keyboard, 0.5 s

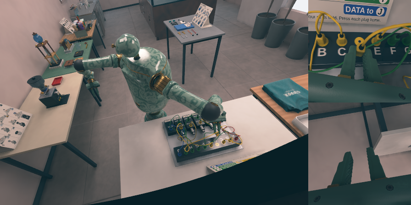R -662 835 936, 26 65 -71, 94 -1 34, 26. L 314 861 475, -1 67 -74, -100 0 2, 14. Base. Camera 985, -9 73 68, 99 13 0

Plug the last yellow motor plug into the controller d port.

L> a4 r14 s38 k1 x14
